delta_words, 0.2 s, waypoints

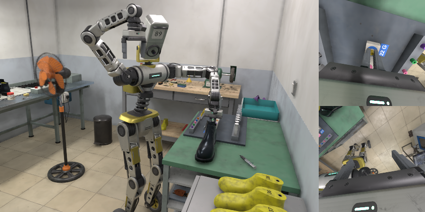R -122 108 1237, 0 100 0, -67 0 -74, 110. L 364 572 1488, 1 100 0, -94 1 35, 10. Base. Camera 624, 1 28 96, 100 -4 0

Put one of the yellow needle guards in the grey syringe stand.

R right 0 L down 1 tipaway 0 open 14
